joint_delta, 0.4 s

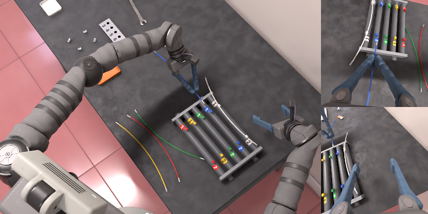R joints 53 37 -40 64 -116 79 -71, 721 -261 93, 38 59 -71, 83 -56 -3, 100. L joints 82 11 -103 36 -72 89 -119, 662 39 73, -18 -54 -82, -95 31 0, 2. Camera 39 -349 1539, 30 28 -91, 58 -81 -6

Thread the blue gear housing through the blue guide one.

R501482505455499472496500 L488490505512499469527498
